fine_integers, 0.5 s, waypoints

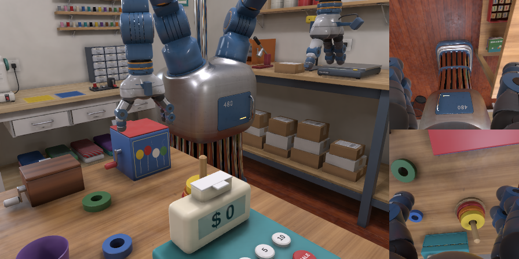R 296 -461 191, 0 0 -100, 18 98 0, 99, tips 0 -61 117, 15 60 119, -15 60 119. L 517 -18 317, 0 0 -100, 0 -100 0, 115, tips 0 72 116, 15 -71 117, -15 -71 117. Camera 923 -808 398, -74 60 -32, 64 77 -3
29575,-46135,19086,-2829,-31247,-71,9909,0,-6122,11726,1525,6047,11853,-1525,6047,11853,51659,-1770,31746,31410,-2,-1,11460,0,7198,11557,1521,-7067,11728,-1519,-7067,11728

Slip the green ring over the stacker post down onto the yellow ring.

28852,-56314,13661,-6837,-30660,0,8687,0,-5957,11640,1525,5840,11779,-1525,5840,11779,51651,-1770,31749,31415,-3,-2,11460,0,7198,11557,1521,-7067,11728,-1519,-7067,11728
